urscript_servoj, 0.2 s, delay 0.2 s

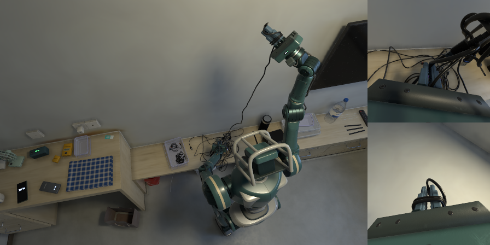R joints 153 5 -22 28 50 -63 -74, 367 -125 1363, 80 46 39, -24 -35 91, 9. L joints 40 -6 -96 34 -31 -16 101, 520 -93 137, 65 -45 -62, -56 -83 2, 5. Torso joints 405. Base. Camera -213 421 1998, 48 -15 -86, -40 -91 -7
servoj([2.6648, 0.0813, -0.3885, 0.4903, 0.8708, -1.0974, -1.2985]) # right
rq_move(235) # right
servoj([0.6926, -0.1048, -1.6833, 0.5962, -0.5365, -0.2852, 1.7590]) # left
rq_move(244) # left
set_torso([0.405])
set_base([0.000, 0.000, 0.0000])

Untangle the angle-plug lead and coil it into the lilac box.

servoj([2.6648, 0.0815, -0.3881, 0.4895, 0.8713, -1.0979, -1.2997]) # right
rq_move(255) # right
servoj([0.6868, -0.1288, -1.6785, 0.5701, -0.5409, -0.2834, 1.7586]) # left
rq_move(254) # left
set_base([0.002, 0.007, -0.0004])
